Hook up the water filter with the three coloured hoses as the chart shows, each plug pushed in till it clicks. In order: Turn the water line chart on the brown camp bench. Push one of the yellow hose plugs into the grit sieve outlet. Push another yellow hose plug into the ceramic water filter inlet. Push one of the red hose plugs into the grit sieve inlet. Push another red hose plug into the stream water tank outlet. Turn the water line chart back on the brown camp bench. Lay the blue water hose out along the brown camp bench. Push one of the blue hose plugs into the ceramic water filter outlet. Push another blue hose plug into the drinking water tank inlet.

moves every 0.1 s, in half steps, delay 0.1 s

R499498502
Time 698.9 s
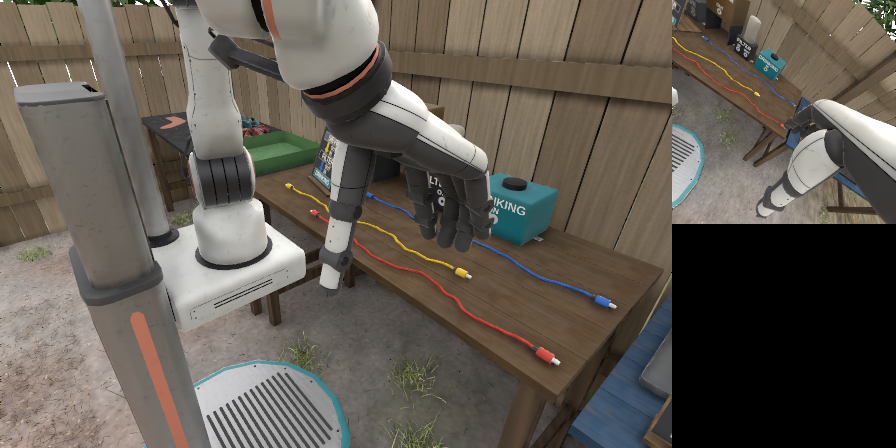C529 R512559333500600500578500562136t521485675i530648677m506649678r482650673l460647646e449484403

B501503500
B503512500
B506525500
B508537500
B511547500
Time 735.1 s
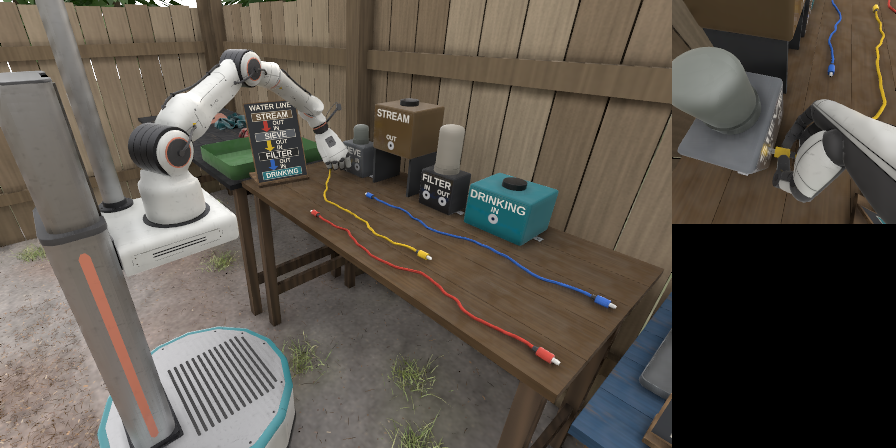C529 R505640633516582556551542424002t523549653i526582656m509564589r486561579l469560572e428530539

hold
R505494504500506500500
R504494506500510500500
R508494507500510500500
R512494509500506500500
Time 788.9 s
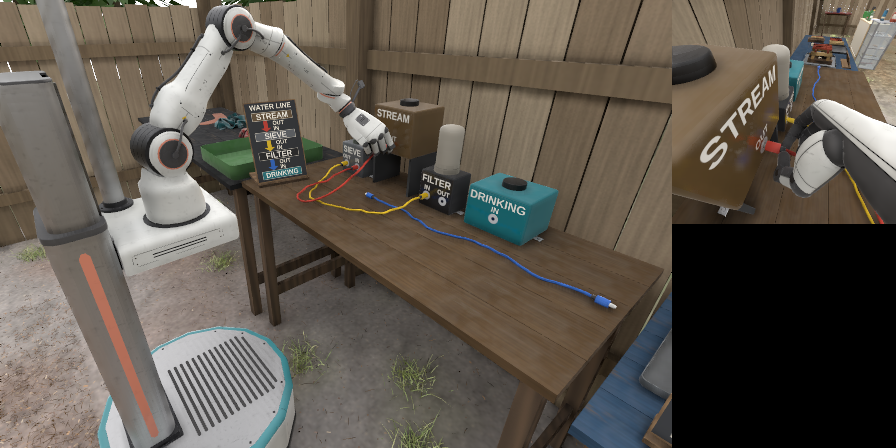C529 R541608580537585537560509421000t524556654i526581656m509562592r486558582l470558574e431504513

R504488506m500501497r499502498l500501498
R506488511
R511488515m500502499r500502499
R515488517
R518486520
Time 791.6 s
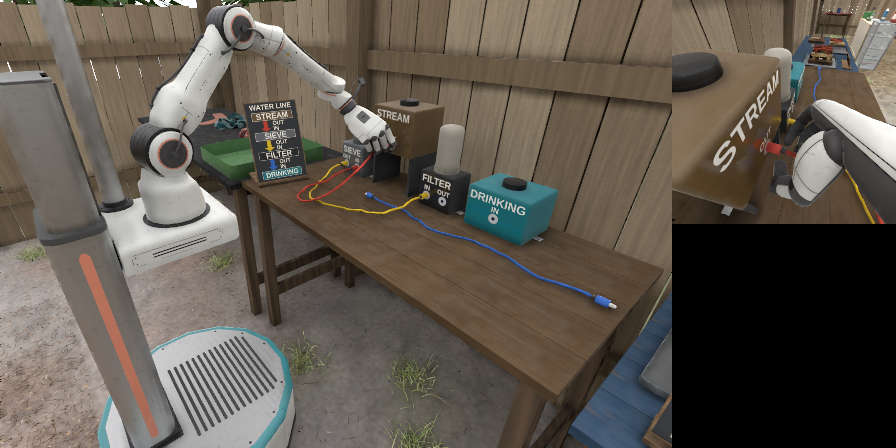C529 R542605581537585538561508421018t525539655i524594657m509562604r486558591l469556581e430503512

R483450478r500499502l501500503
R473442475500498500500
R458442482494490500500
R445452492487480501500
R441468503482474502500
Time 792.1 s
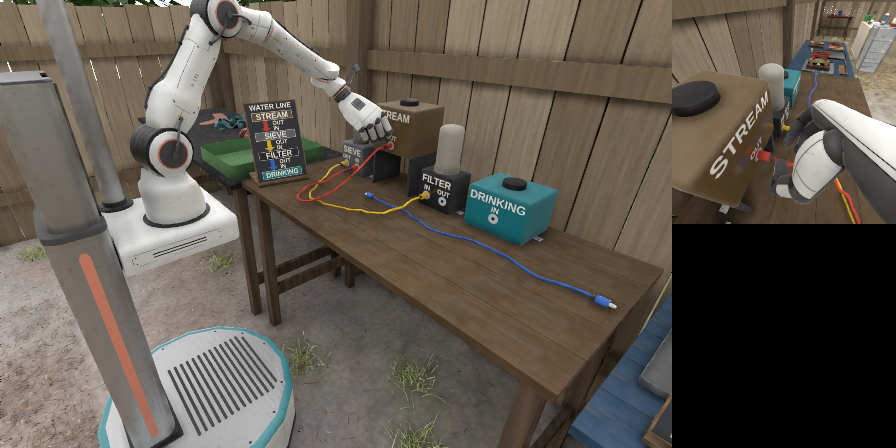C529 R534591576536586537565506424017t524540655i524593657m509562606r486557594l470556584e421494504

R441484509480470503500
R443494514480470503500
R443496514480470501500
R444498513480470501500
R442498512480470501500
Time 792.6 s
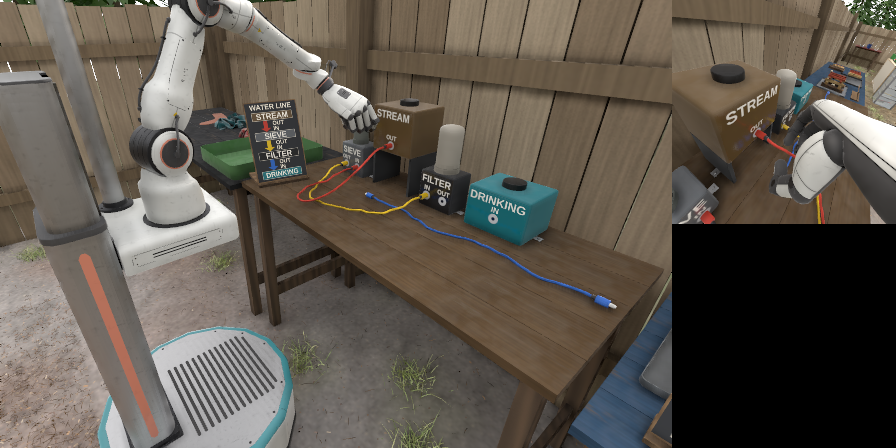C529 R518589579526592529583494445017t524540655i524593657m509562606r486557594l470556584e413490500

R444500513482470502500
R442500512483470500500
R441500514483470500500
R439500515483470500500
R437500512482470502500
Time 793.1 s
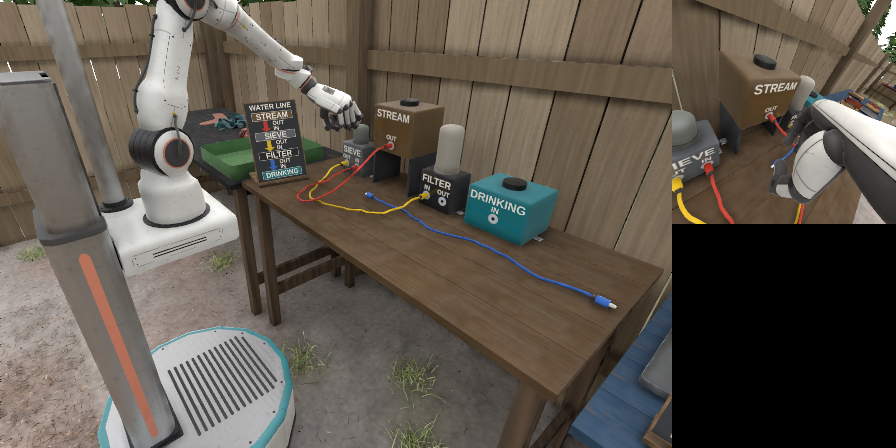C529 R502589583520596518595486472016t524540655i524593657m509562606r486557594l470556584e406487496

R437500512484470502500
R436500512485468501500
R434500515485468501500
R435502513485470501500
R433502513484468502500
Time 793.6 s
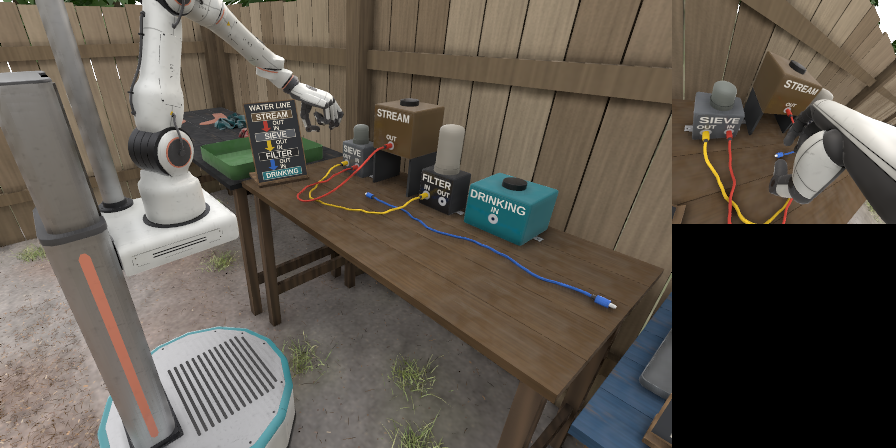C529 R484590586516598508599483503016t524540655i524593657m509562606r486557594l470556584e400484492

R433502513484468502500
R432500515486468503500
R439502513489472502500
R445502509489474502500
R459500508490480503500
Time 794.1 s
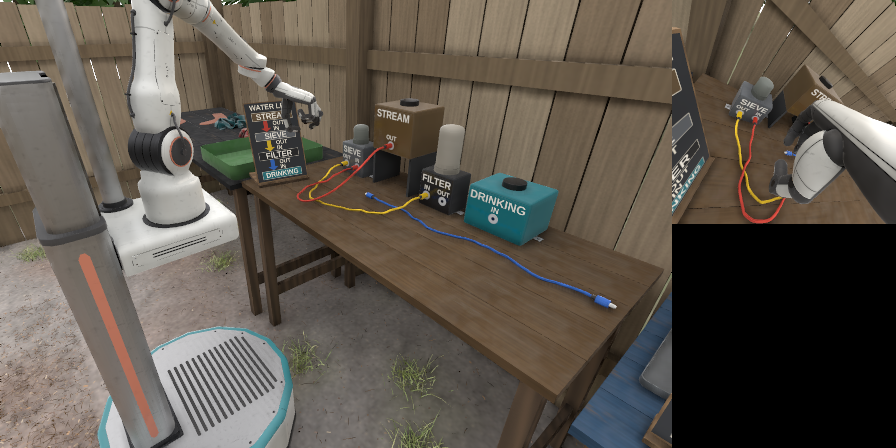C529 R466591590515599498593486533016t524540655i524593657m509562606r486557594l470556584e396483488

R470498506494486504500
R485500501
R496500499499498502500
hold
hold
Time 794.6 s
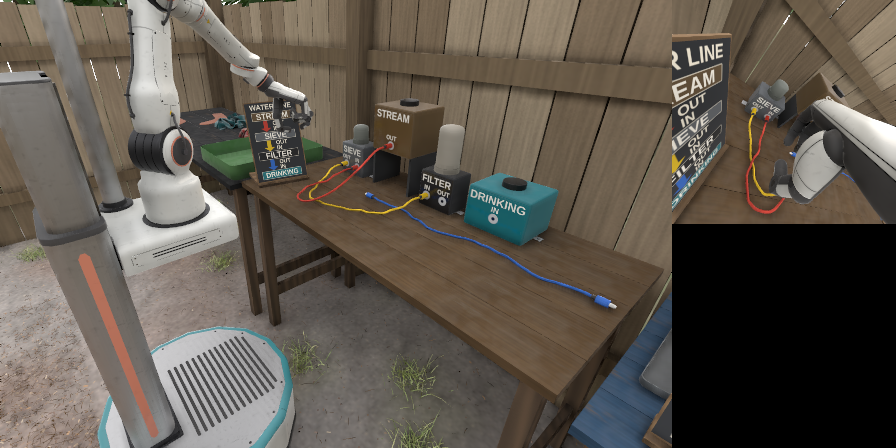C529 R461591591514599495590489542016t524540655i524593657m509562606r486557594l470556584e396483487

hold
hold
Rt500499502i499502503
Rt500491511i499513514m499501515r500498507l500499502
Rt499471521i500533521m497513544r499501534l502495518
Rt501454517i503545514m496553564r496538570l498512553
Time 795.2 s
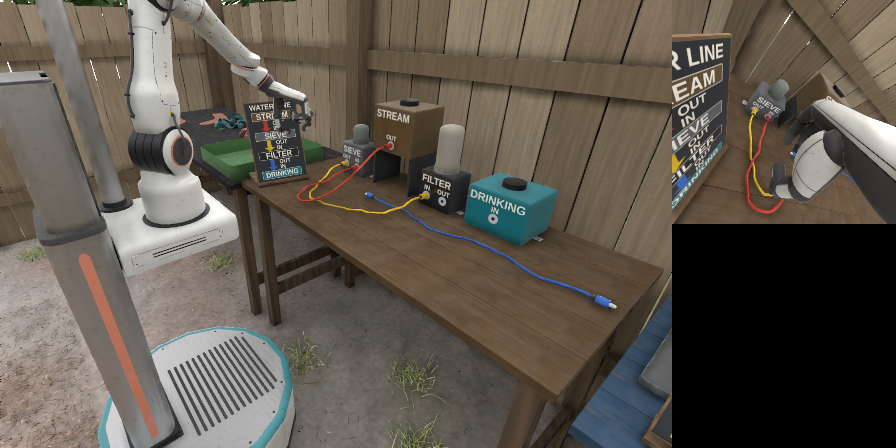C529 R461591591514599495590489542040t524527669i523612673m508563628r486554608l471553591e396483487

Rt498460507i507536504m498581550r495585566l493558565
Rt498477500m500568522r498579535l487585539
Rt497491498i503505499m501530501r500549505l493567506
Rt499496499m500510499r501519498l499531492
Ri500501500l500514493
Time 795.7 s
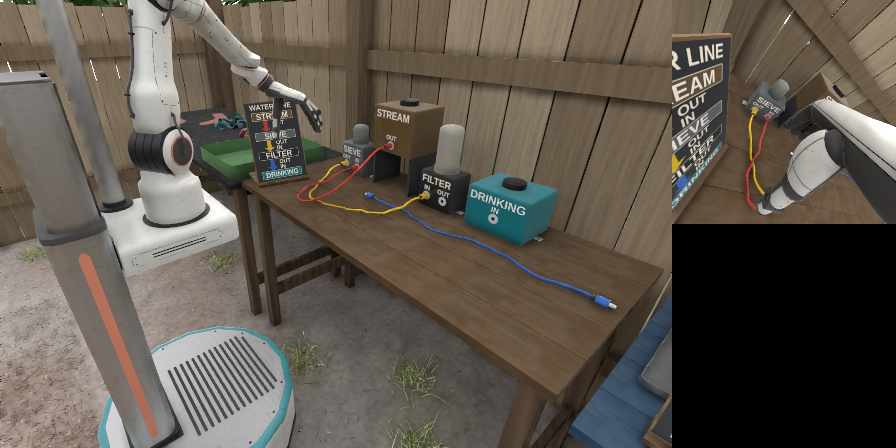C529 R461591591514599495590489542136t522485675i530648677m506646677r482646674l460639650e396483487

hold
hold
Rl500503498
hold
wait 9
R488496491499492497500t500506501i500495501m500498500r500499500l499497502
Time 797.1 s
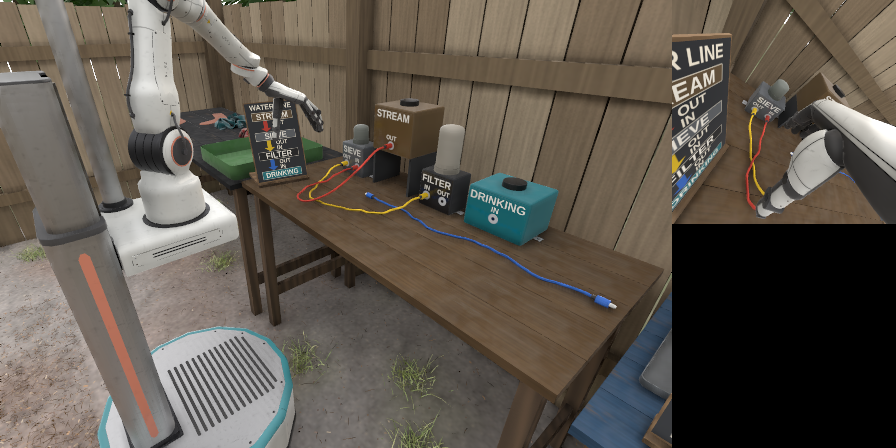C529 R461591591514599495590489542136t522484675i530649677m506649678r482649673l461643648e396483487

R476496484493486495500t500512501i500490501m500493500r500493500l499493504
R464496477490480492500t500515501i500486501m500488500r500488500l500490505
R454496474488474491500t500513500i500488500m500488500r500488500l501490504
R445496470488470491500t500513500i500489500m500488500r500488500l500490503
R441496469487466491500t499513500i500489500m500488500r500488500l500491502
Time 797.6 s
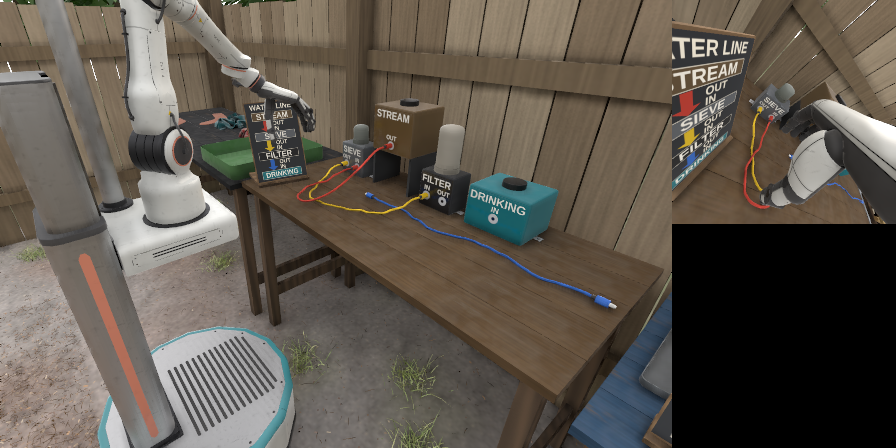C529 R452590586522597491581487558109t522503677i530631678m506635678r482636673l461630654e392481478

R438498467485466490500t500514500i500489500m500488500r500488500l500488501
R436500467485468490500t500512500i500489500m500488500r500488500l500488500
R434502466485468490500t500510500i500489500m500488500r500488500l500490500
R433502468487466491500t500507500i500489500m500488500r500488500l500496500
R431502469486466492500t500501500i500495500m500495500r500495500l500498500
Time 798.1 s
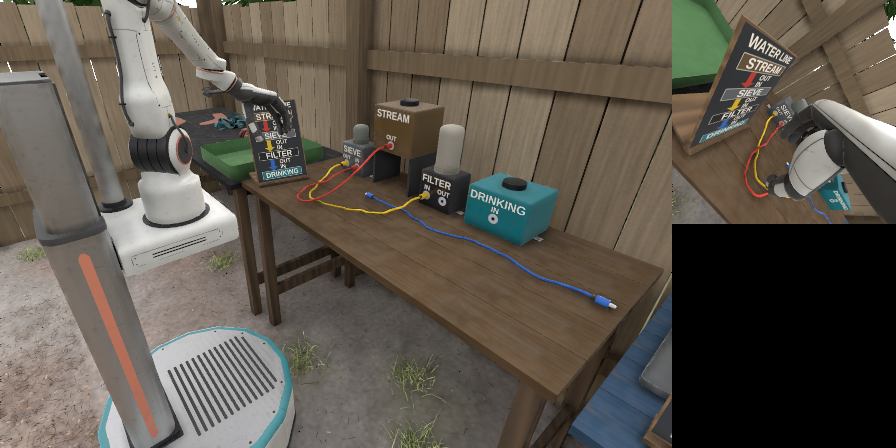C529 R436590577537592488557488582070t521522677i530613678m506615678r483615673l461612655e389481464

R430504471486468492500t500502500i500497500m500495500r500495500
R432506476484468492500i500498500m500499500
R433508480484466492500t501513498i500492499m500496499
R432508487484468492500t500501500i500498500m500499500
R433508491484468492500i500502500m500499500
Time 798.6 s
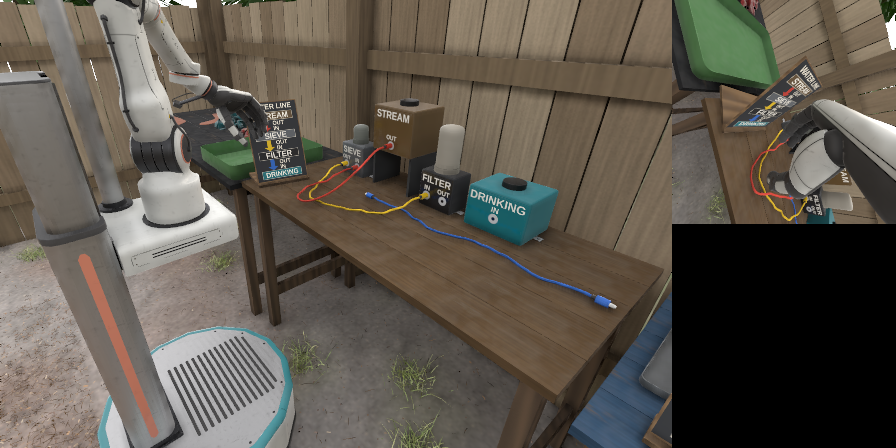C529 R418591571550586490527496596054t522531676i530604678m506608677r483609673l461611655e392482455

R436510499484468492500
R438510506484468492500
R439512513482468491500
R441514520483468489500
R443516525483468489500
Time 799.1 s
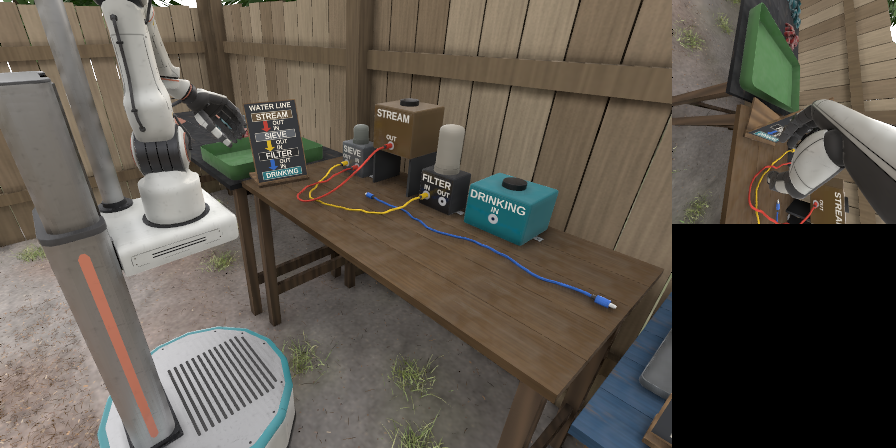C529 R401593572562578495497509600061t521526677i530607678m506608678r483608673l461611655e393481461

R446518529483468489500
R448520534485468490500
R451524537485468490500
R456526537487470491500
R461524534488474491500
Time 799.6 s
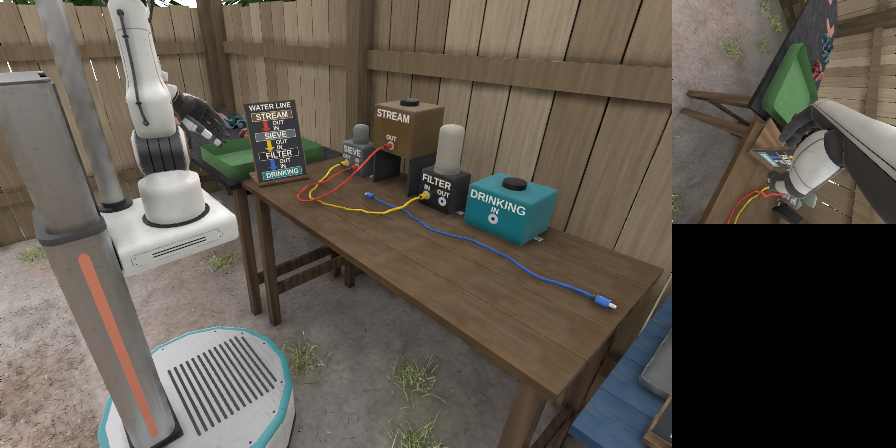C529 R387599581572570503470526592061t521526677i530607678m506608678r483608673l461611655e387481475

R471520525491480495500
R479516520493486495500
R492508510496492499500
hold
hold
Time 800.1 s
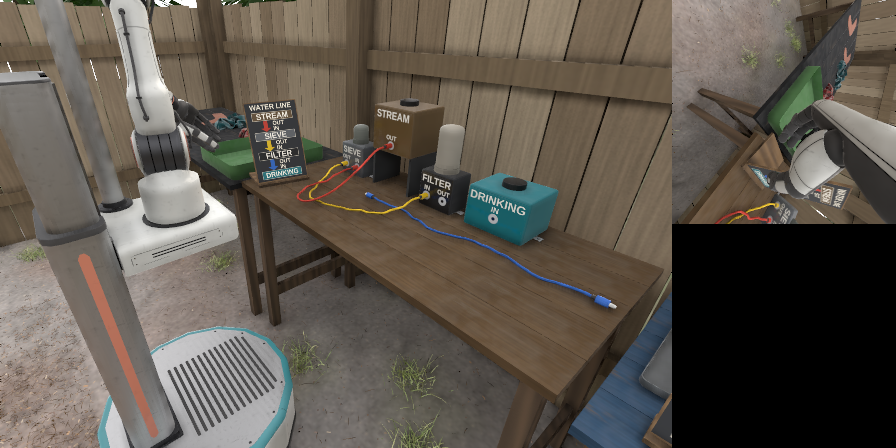C529 R381603587575566509460535585061t521526677i530607678m506608678r483608673l461611655e384482482

hold
hold
hold
R504498500
hold
hold
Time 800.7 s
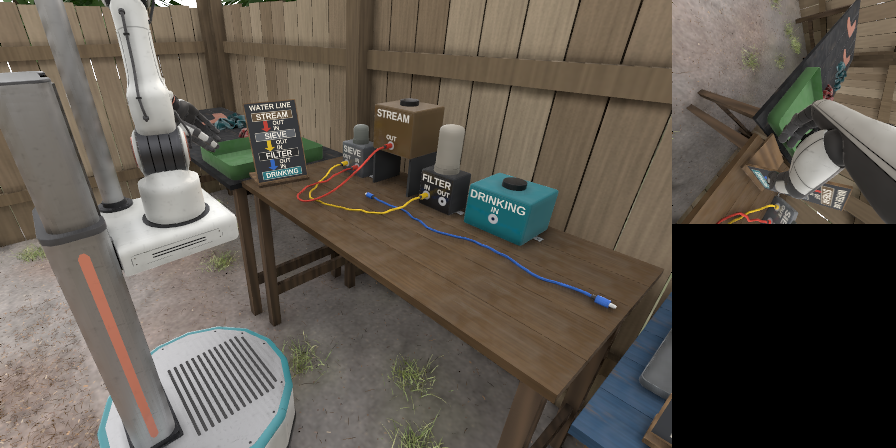C529 R381603587574566509459534585061t521526677i530607678m506608678r483608673l461611655e384482481

hold
B505500500
B517500500
B533501500
B545502500
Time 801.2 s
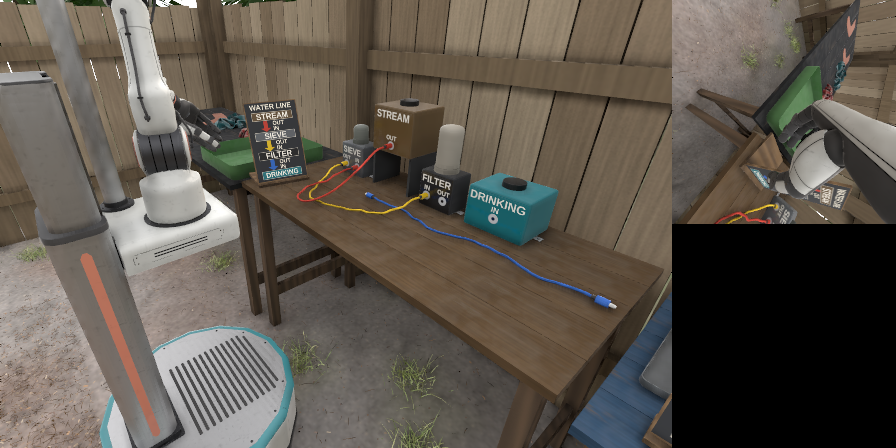C529 R384602590575566509459534585061t521526677i530607678m506608678r483608673l461611655e390482486

R506502502 B549502500
B543501500
B531500500
B514500500
hold
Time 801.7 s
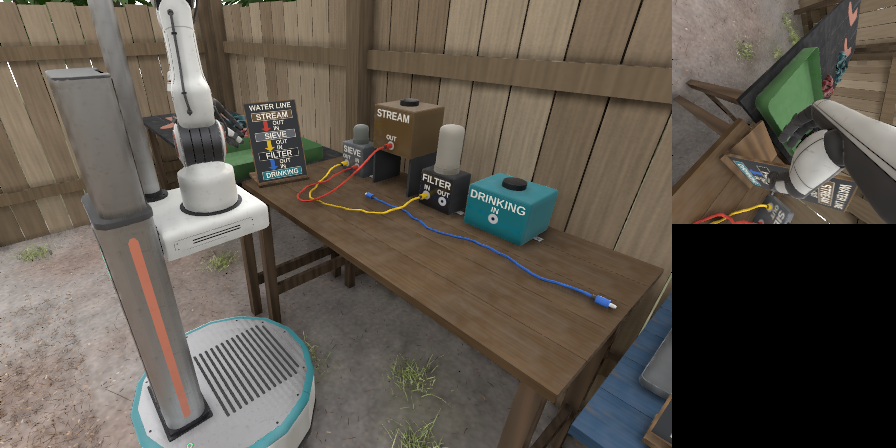C529 R402603605574567509459534585061t521526677i530607678m506608678r483608673l461611655e405482498

hold
hold
hold
hold
hold
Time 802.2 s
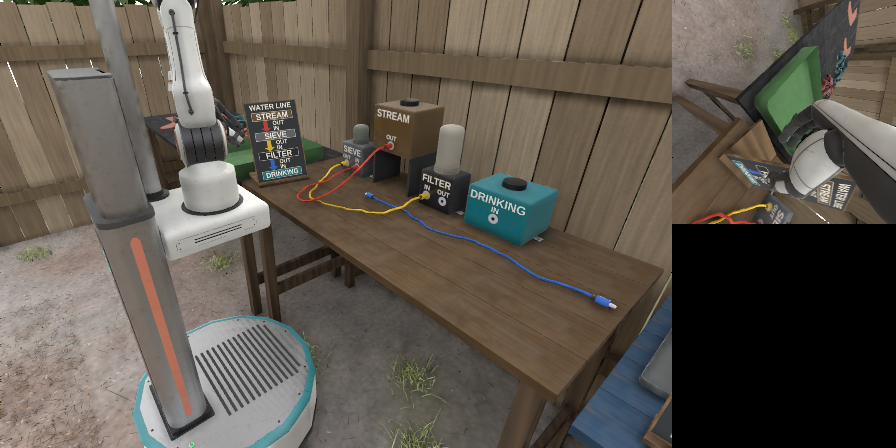C529 R401603604574566509459534585061t521526677i530607678m506608678r483608673l461611655e404482498

hold
R513510501r500497500l500497500
R527520502t500508499i500496500m500499500r500494500l500495500
R540532502t500502500i500498500m500498500r500498500l500499500
R545536505t500504500i500495500m500496500r500495500l500495500
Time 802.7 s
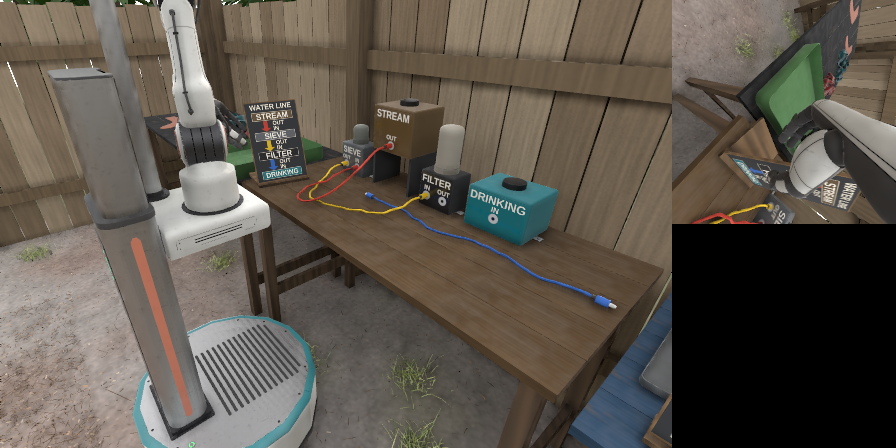C529 R406607605574566508460534585054t521530676i530605678m506607678r483604673l461607655e404482500

R544538504t500503500i500495500m500496500r500495500
R542536503i500495500m500494500r500495500l500495500
R536530501t500503500i500495500r500496500l500496500
R530522501t500505500i500495500m500494500r500495500l500495500
R520516499t500508500i500495500r500495500l500495500
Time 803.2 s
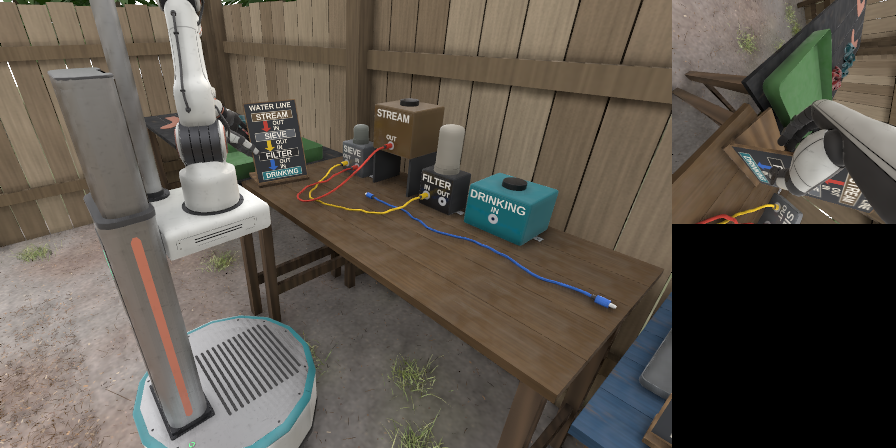C529 R416616606574567508459535585042t522534676i529597678m506599678r483597673l461600655e404483506

R513510499t500503500i500495500m500496500r500496500l500495500
R507504498t500503500m500496500
Rt500502500m500496500
Rt500508499i500496499m500499500
Rt501517496i500491498m500497499r500497500l500497500
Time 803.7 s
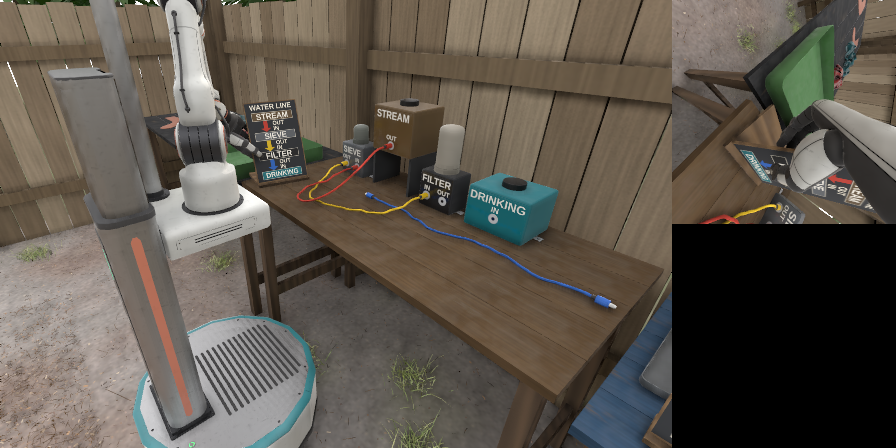C529 R418618606574567509459534585029t522542676i529591678m506593678r483593673l460595655e404484507

Rt500502500i500498500m500496500
Rt500503500i500498500m500498500
Rt501513496i500493498m500495499
Rt499499502i500499501m500497501r500497500l501497500
Rt499496503i500500502m500497501r500495500l501494500
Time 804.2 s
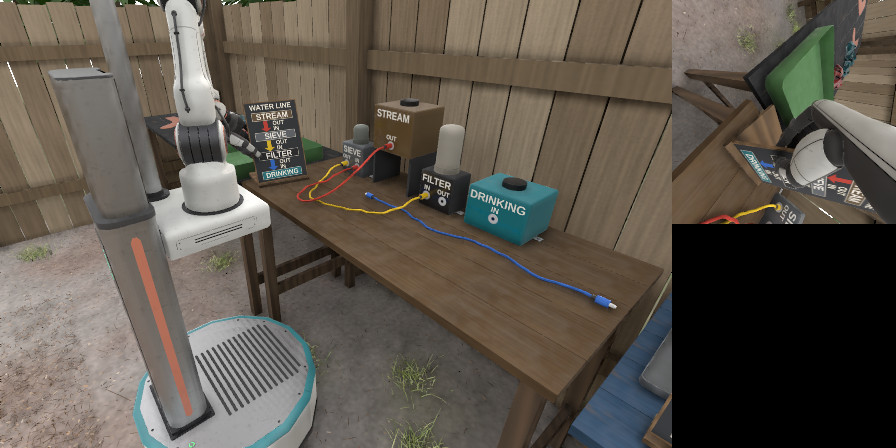C529 R418618606574566509459534585008t522556674i529583676m506587677r483589673l461591655e404484507

Rt499489503i500500502m500497501r500495500
Ri500495500m500495500r500495500l500495500
Ri500493500m500495500r500495500l500495500
Ri500494500m500495500r500495500l500495500
R503500499i500499499m500494500r500495500l500495500
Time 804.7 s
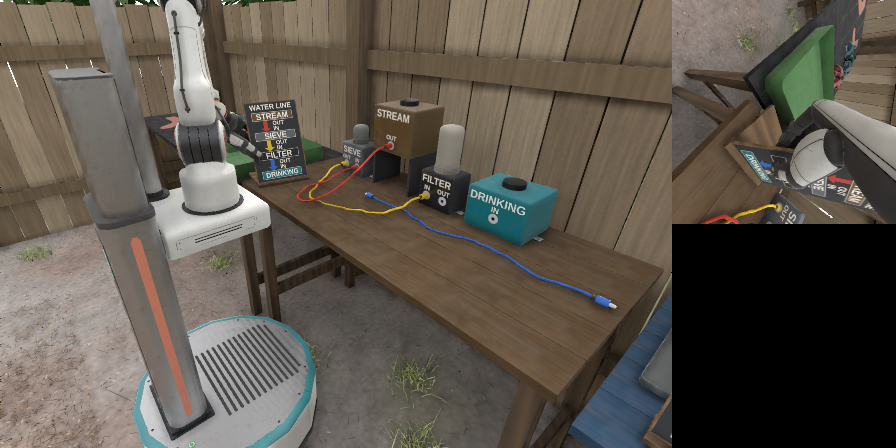C529 R418618606574566509459534585014t521545677i530579679m506581678r483581673l461582655e404484507

Ri500501499m500494500r500495500l500495500
Rt500503499i500499499m500499499r500494500l500496500
Rt502518495i500489497m500497497r500497499l500496500
R501498498t503532489i499481494m500493496r500495498l500499500
Rt504537484i498480492m500491496r501494497l500499500
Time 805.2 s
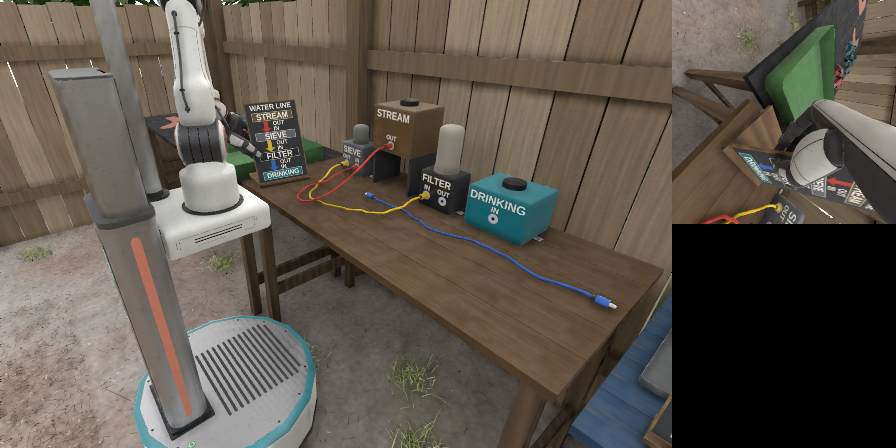C529 R418618606574566509459534585001t522552675i530574677m506576677r482576673l461576655e404484507

Rl501497499
Rt505536485i499479491m501490496
Rt505535485
hold
hold
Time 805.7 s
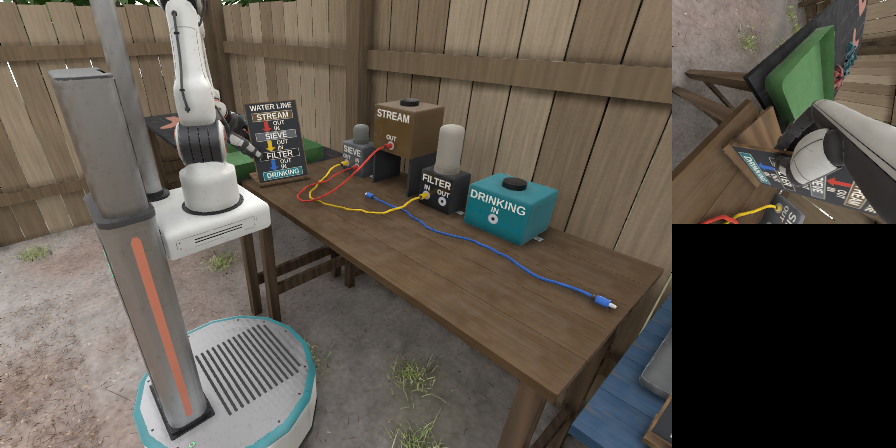C529 R418618606574567509459535584000t522553675i532573678m506575677r483575673l461575655e404484507

R504498501500506500500
R508496507500510500500
R512496518503516499500
R517494524503522499500
R523494530502528501500
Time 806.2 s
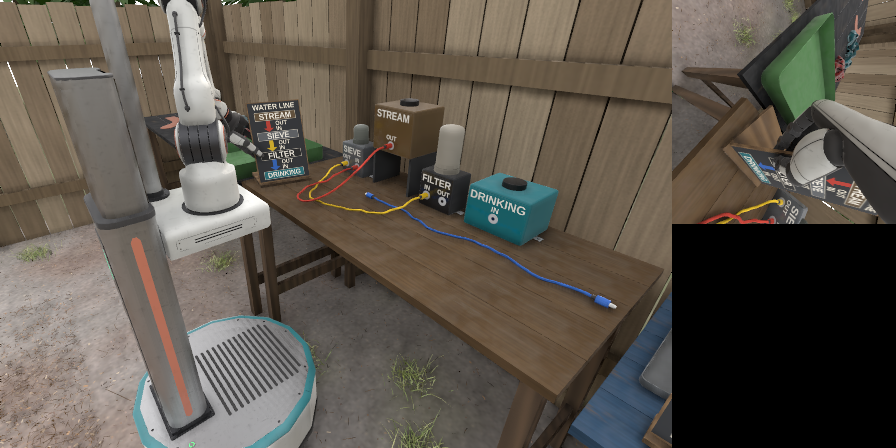C529 R420618609575567500469535588000t523553675i532573678m506575677r483575673l462574655e403485512

R526496533502530501500
R530496533501530498500
R532496529501530498500
R533496526503530499500
R536498524503530499500
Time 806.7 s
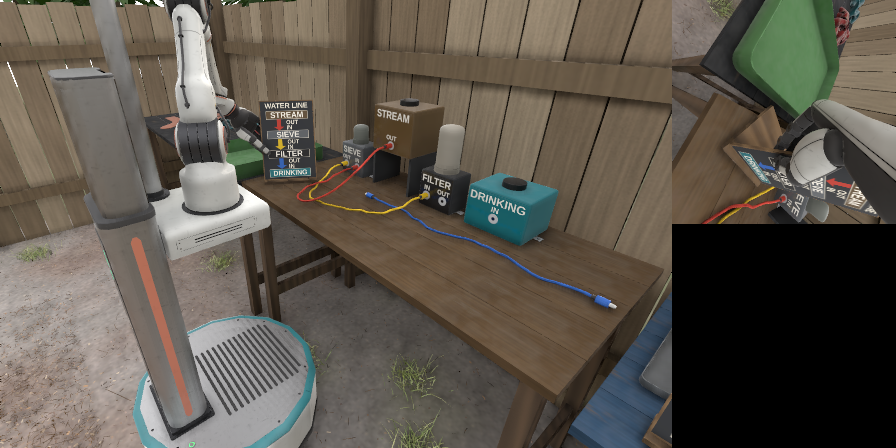C529 R428617617571567479495535594000t523553675i532574678m506574677r483575672l462574655e402490525

R537496525501530498500
R540496524501530498500
R541496520503528499500t503536484i496478490r500496498
R543496517503530499500
R544496513501530498500
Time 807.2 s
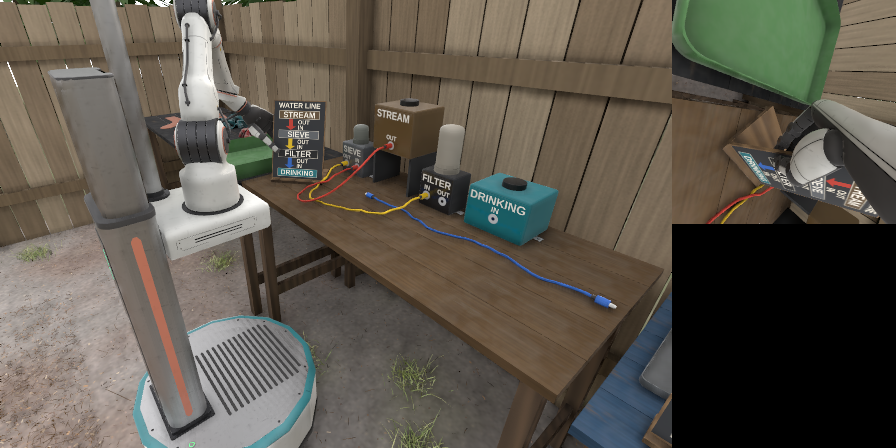C529 R439617623562567460522535591000t523553675i532573678m506574677r482575672l462574655e404496536

R544498513501530498500
R544498508501528496500
R538496506501524498500
R531496503501518498500
R522498500501514498500
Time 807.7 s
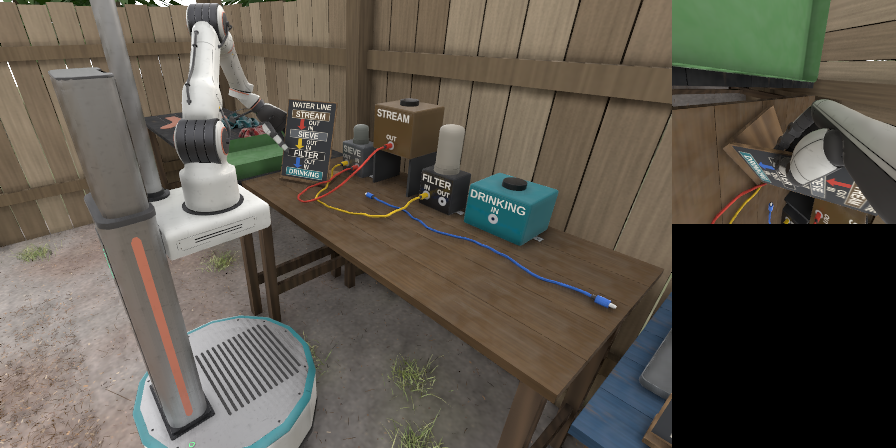C529 R449617625551567446543535583000t523553675i532573678m506574677r482575672l462574655e408502544

R511498498
hold
hold
hold
R505496498501506498500
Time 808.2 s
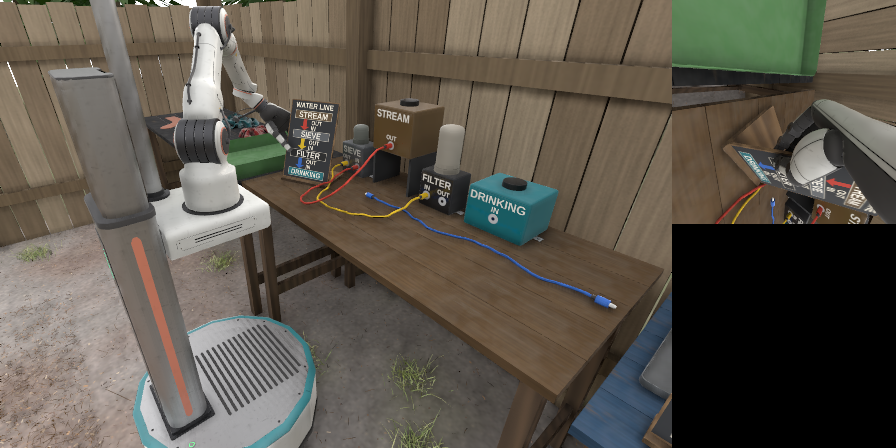C529 R450617625550566444545535582000t523553675i532573678m506574677r482575672l461574655e409503545

R514496497501510498500t502536484i496477489m500490495r501496499l499499500
R524498499501514498500
R532498500500520500500
R541498499500524500500
R545498496501528498500
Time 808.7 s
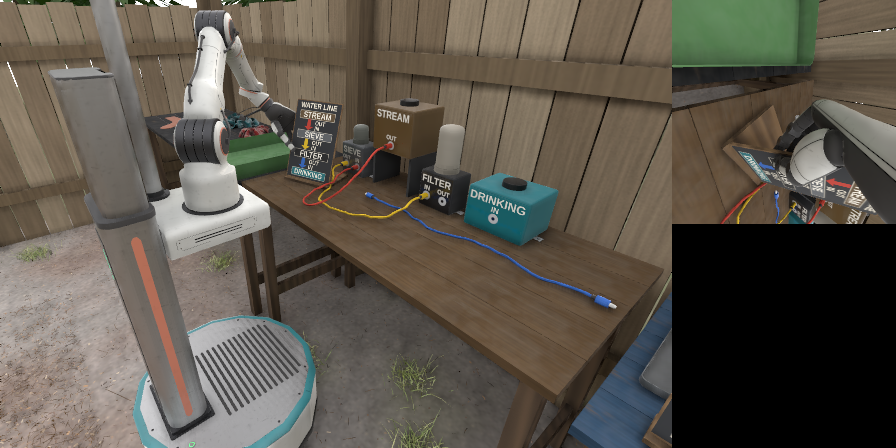C529 R457617625541566438557535575000t523553675i532573678m505574677r483575673l461574655e412507549

R546498492501528498500
R546498492501528498500l501498500
R547498490501528498500
R545496489501528498500
R544498485500528500500
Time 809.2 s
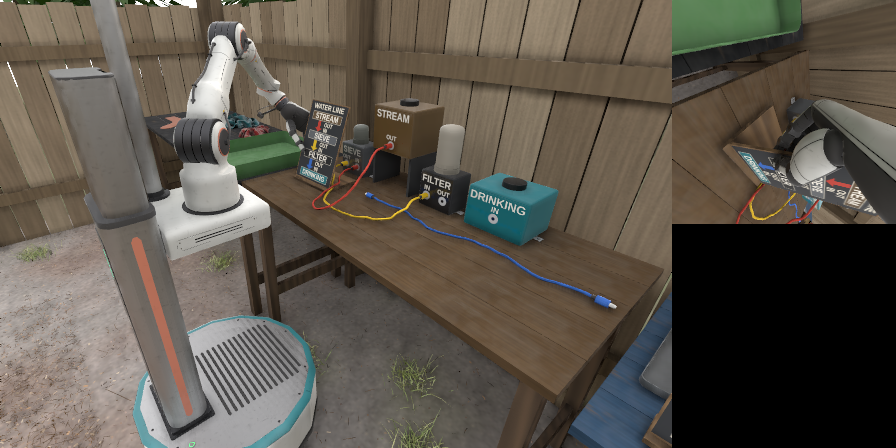C529 R468617624524566429574535557000t523553675i532573678m505574677r483574673l461574656e419514555

R545498483500526500500
R539500483501524498500
R532500484501520498500
R523502485499516497500
R515502489499510497500t501528489i496482492m501493496r500497499l500499499
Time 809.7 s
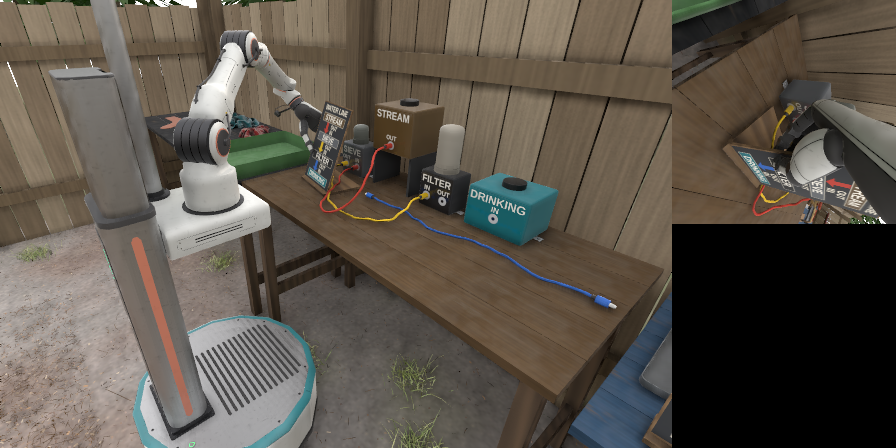C529 R477618620508566426584535541000t523553675i532573678m505574677r483574673l461573656e426519558

Rt500510497i498494498m500497499r500499500l500499500
Rt500499500i501500500m500501500r500501500l500501500
R501498496i501501500m500501500r500501500l501501500
Rt500499500i501502500m500502500r500502500l500502500
Rt500499500i501502500m500503500r500503500l500503500
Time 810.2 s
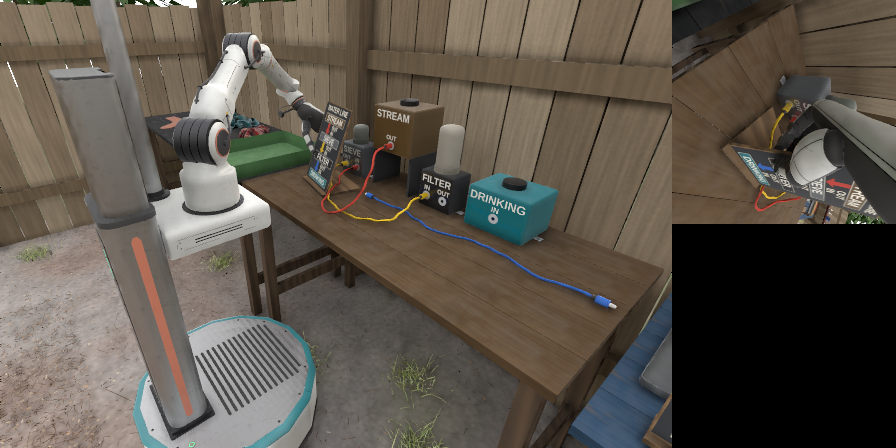C529 R478618619507566425585534539005t523550676i531575678m505576677r482576673l462575656e426520558

Rt500495500i501507500m500507500r500507500l500507500
Rt499488500i500515500m500513500r500515500l500517500
Rt499491501i499514500m500512501r500511499l501511499
Rt499497501i498508500r500508500l500509499
Rm500503500l499506500
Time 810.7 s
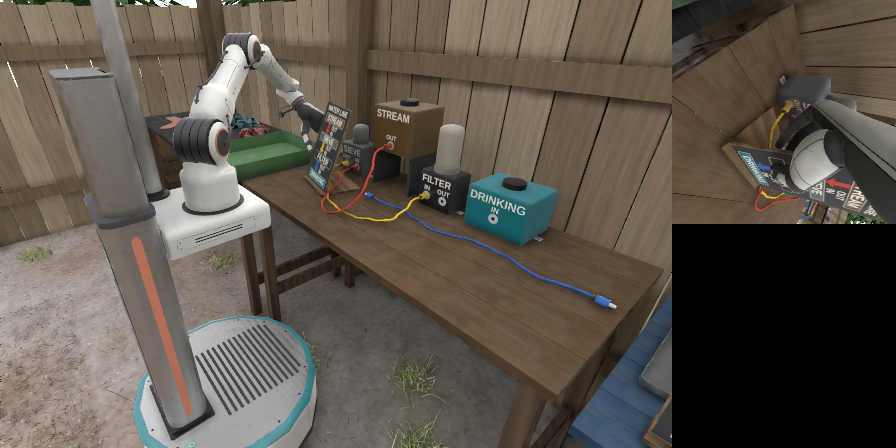C529 R478618619508566425585534539030t522540677i531591678m505590678r482590672l462590655e426520558

R499498497
Rt500499500i500502500m500502500r500502500l499504500
Rt500493500i500507500m500507500r500508500l500508500
Ri500507500m500507500
Rl500504500
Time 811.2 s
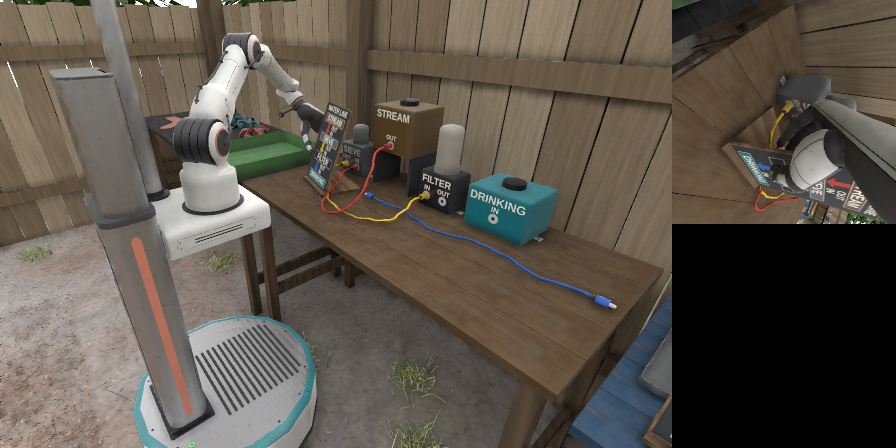C529 R478618620508566425585534539041t521535677i530597678m505597678r482599673l461602655e426520558

hold
hold
Rt500498500i500502500m500502500r500502500l500502500
R500496500t500494500i500506500m500506500r500506500l500506500
Rr500505500
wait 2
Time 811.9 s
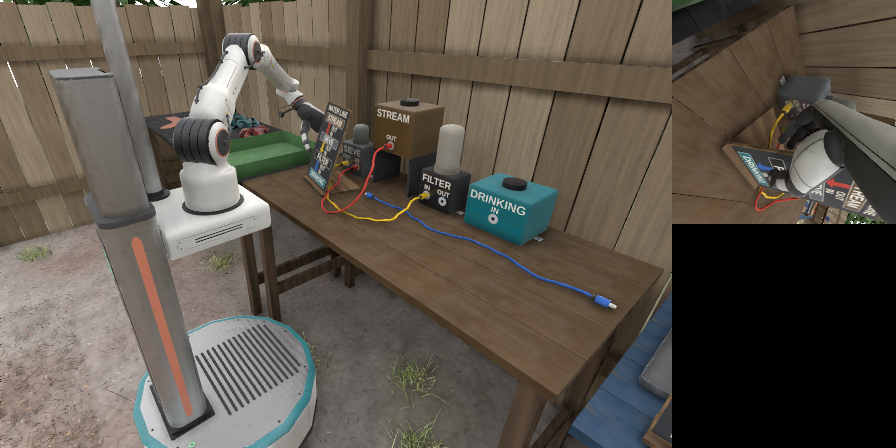C529 R478618620508566425585534539055t521528677i530604678m505605678r482605673l461608655e426520558

hold
R499496497t500498500i500501500m500501500r500502500l500501500
R499490504
R497484514l500501500
R496472528
R496460539
R496450550
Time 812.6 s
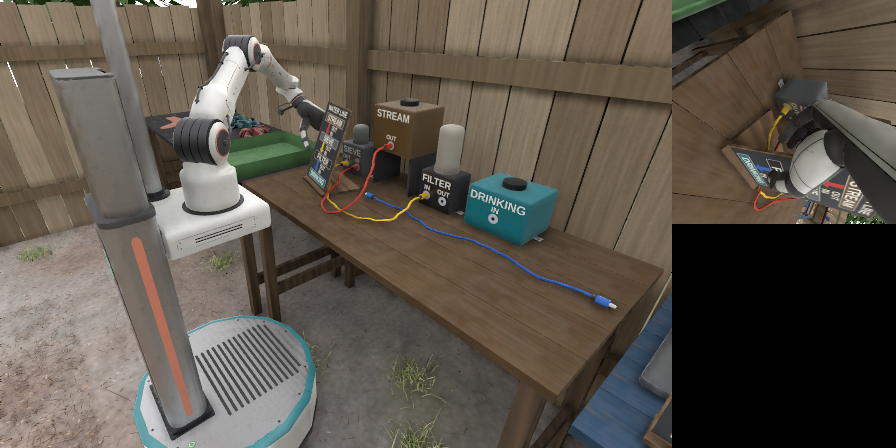C529 R477613625508566425585534539057t521527677i530605678m505605678r482607673l461609655e426524561

R496448554
R495454545
R496466533
R496482516
hold
